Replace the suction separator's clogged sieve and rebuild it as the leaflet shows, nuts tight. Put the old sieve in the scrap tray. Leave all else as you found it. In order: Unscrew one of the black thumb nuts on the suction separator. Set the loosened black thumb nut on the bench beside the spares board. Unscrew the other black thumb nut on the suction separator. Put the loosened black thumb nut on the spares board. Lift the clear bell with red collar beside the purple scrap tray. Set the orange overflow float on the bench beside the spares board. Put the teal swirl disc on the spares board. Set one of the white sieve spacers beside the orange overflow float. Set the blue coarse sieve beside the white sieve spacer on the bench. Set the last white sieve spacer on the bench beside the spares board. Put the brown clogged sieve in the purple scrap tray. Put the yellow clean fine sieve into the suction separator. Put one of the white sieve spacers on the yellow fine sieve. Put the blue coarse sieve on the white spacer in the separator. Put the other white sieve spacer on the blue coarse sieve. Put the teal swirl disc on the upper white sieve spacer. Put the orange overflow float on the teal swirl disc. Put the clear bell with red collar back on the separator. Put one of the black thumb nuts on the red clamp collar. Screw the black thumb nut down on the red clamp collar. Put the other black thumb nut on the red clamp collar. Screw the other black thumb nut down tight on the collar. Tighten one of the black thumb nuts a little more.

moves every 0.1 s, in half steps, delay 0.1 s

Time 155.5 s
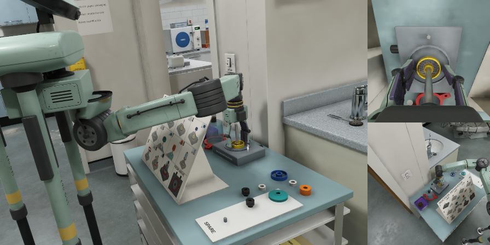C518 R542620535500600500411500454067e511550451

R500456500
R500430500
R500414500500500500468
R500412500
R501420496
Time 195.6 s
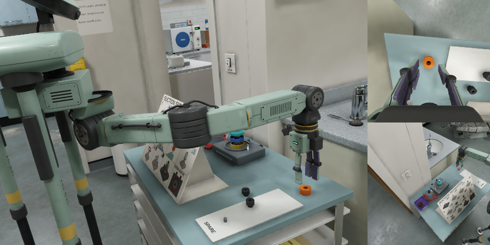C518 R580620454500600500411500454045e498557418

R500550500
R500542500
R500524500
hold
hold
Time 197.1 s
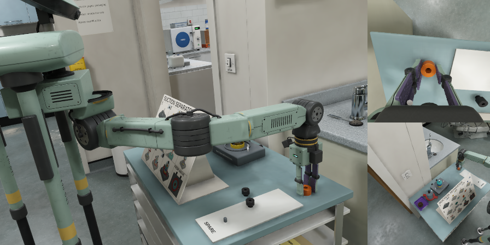C518 R580630454500600500411500454031e498562417

R496482507
R490462518
R479448541
R471446563
R463446580
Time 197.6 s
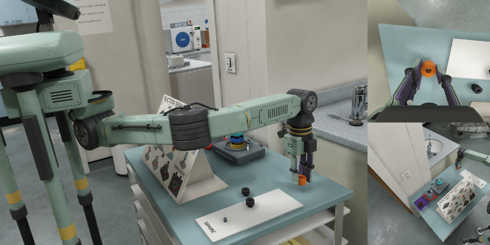C518 R577622461500600500411500454031e498558417

R460450586
R457454589
R457454591
R458456587
R457458589
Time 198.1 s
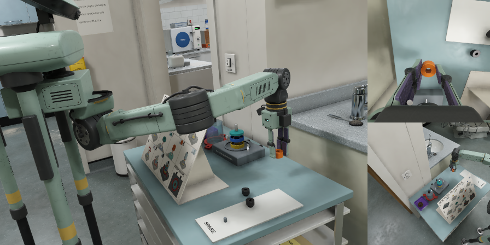C518 R566609484500600500411500454031e499550422

R457460589
R457462589
R455462593
R457466589
R455470593
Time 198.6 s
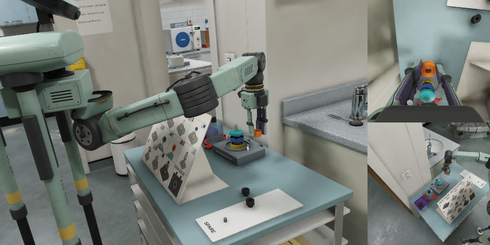C518 R553597511500600500411500454031e504542436

R457474593e513476558
R457480589
R461486582
R471500561
R484510538
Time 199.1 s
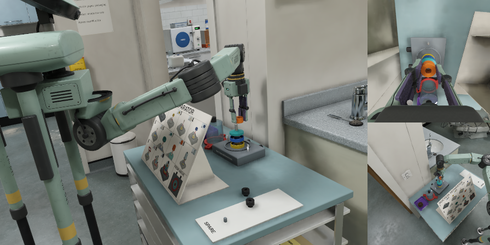C518 R543593533500600500411500454031e507537449

R493508515
hold
hold
hold
hold
hold
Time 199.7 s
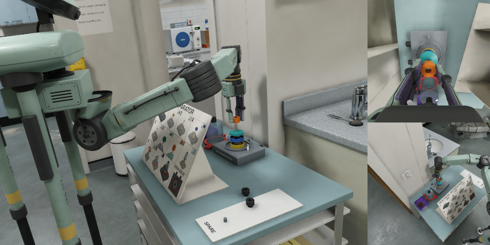C518 R542594536500600500411500454031e508538452

hold
R500508500
R500518500
R500528498
R500532498
R500530500
R500526500
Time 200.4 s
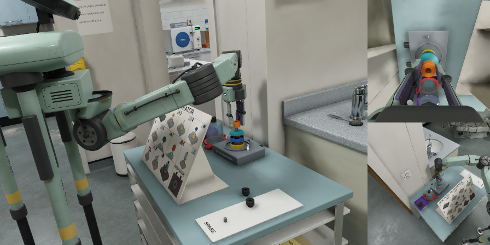C518 R542600535500600500411500454031e509541451

R500516500
hold
hold
R500502500500502500514
hold
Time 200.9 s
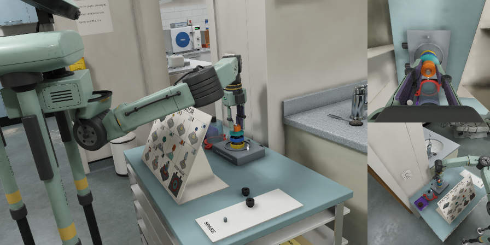C518 R542603535500600500411500454031e509542451

hold
hold
hold
hold
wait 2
R500478500
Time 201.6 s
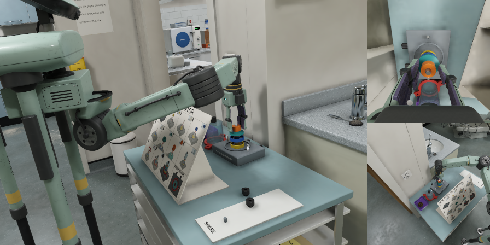C518 R542603535500600500411500454045e509542451

R500458502500500500493
R494450511500510500500
R487456524500524500500
R476468550500546500500e504494540
R462482576500568500500e508500559
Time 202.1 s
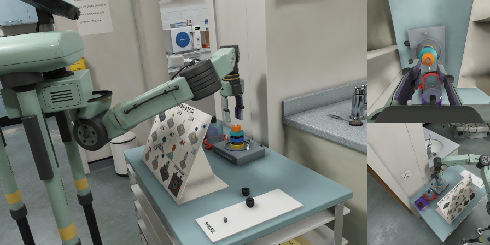C518 R540593539500600500406500466038e508537454

R453496590500582500500e505494575
R450504594500588500500e506506579
R453510589500582500500e505512577
R457516583500572500500e498504571
R465516564500548498500
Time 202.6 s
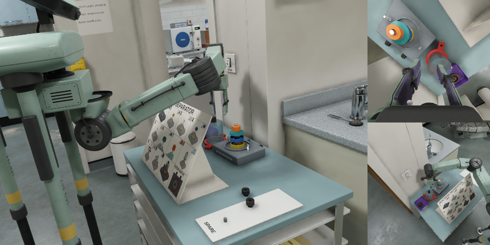C518 R528593563500600500408500539038e510538473

R477512544502524498500
R490506520
hold
R500500500500500500500
hold
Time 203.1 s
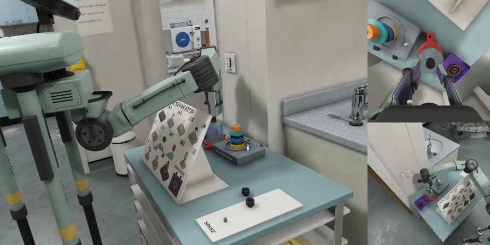C518 R523595571500600500416500554038e509538482

hold
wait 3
R498518502
R495536503
R495544503500498500500
R496538501
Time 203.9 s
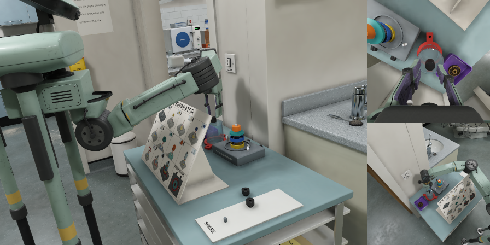C518 R523599571500600500416500554038e509540482

R498520502
hold
hold
R500500500500500500475
hold
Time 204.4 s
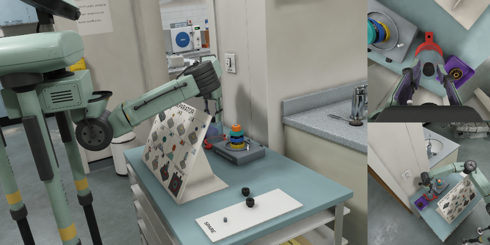C518 R522604572501600500415500553038e510542482

hold
hold
hold
hold
hold
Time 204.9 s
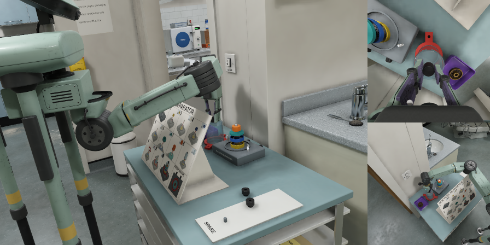C518 R522604572501600500415501553025e510542482

hold
hold
hold
R500480498500496500500
R498456498500490502500
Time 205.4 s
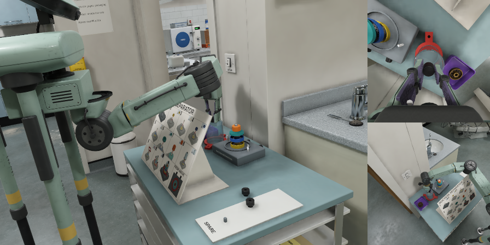C518 R522604572500600500415501553024e510542482

R498426491500482500500
R496410481500474500500
R496406471500468500500
R497414465500464500500
R499422463500464500500
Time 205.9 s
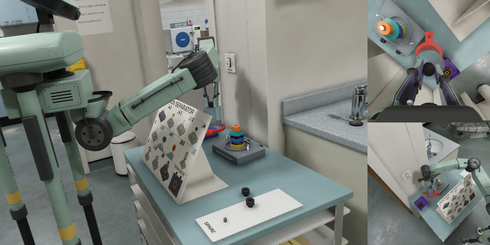C518 R521583567500600500405500533024e508534479

R502430460500466500500
R507434456500466500500
R512436453500464500500
R516440450500464500500
R522444449498466502500
